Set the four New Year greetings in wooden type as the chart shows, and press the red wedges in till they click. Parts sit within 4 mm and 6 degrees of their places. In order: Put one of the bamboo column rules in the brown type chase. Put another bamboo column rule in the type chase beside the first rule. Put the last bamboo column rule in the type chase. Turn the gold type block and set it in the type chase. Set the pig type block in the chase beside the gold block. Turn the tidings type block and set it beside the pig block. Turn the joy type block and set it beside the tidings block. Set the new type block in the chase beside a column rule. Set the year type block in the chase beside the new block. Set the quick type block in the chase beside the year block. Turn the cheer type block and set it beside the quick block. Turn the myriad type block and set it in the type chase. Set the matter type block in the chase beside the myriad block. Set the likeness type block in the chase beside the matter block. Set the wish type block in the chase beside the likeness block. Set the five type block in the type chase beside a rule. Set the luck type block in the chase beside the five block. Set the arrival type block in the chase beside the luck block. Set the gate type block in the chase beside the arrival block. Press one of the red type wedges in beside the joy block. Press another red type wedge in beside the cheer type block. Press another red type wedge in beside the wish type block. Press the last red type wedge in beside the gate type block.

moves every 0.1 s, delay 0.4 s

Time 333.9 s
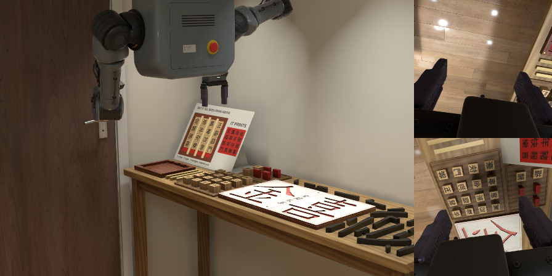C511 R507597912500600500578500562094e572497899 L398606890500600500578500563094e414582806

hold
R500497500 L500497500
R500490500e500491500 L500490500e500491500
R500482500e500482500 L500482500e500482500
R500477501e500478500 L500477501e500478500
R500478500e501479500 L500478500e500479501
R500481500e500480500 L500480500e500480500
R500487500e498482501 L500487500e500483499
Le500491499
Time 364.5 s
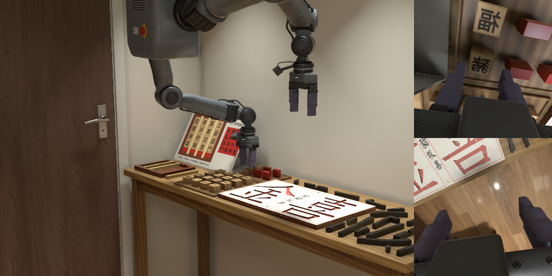C511 R578584762500600500541500409094e549483703 L542665919500600500563500422047e460584893

L482496481
L469498478
L457500488
L451501503e458501489
L449500513e461499489
L449500517e465497487
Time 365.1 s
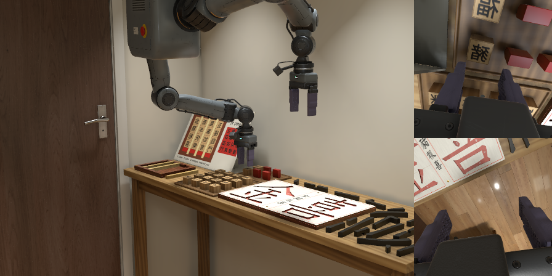C511 R578584762500600500541500409094e549483703 L539663916500600500563500422047e455585889

L450501517
L450501518
L450500519
L451501518
L455502517
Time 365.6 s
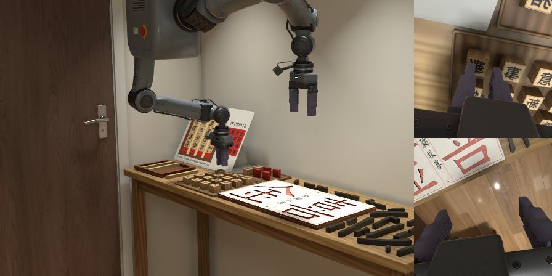C511 R577584762500600500541500409094e549483703 L514663915500600500563500422022e433586882

L460503515
L472506511
L483508506
L493507503
L498504501
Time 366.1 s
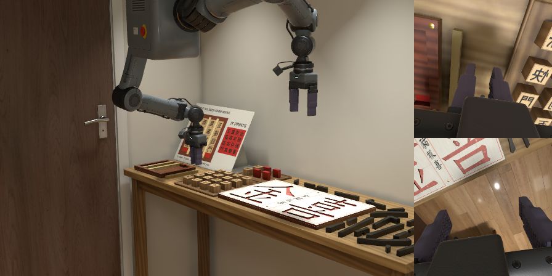C511 R577584762500600500541500409094e549483703 L484663925500600500563500422022e420582873

hold
hold
L499510501
L499520502
L499519502
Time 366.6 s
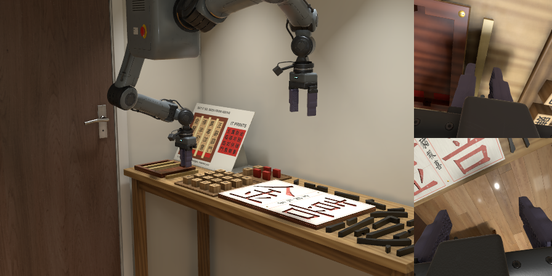C511 R578584762500600500541500409094e549483703 L475666929500600500563500422022e416581873

L500513501500500499478
L500508500
L500504500
hold
hold
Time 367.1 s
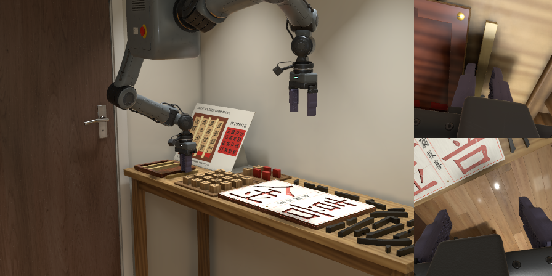C511 R577584762500600500541500409094e549483703 L475673929500600500563500422022e415581877

hold
hold
hold
L500495500
L499488501
L495480506
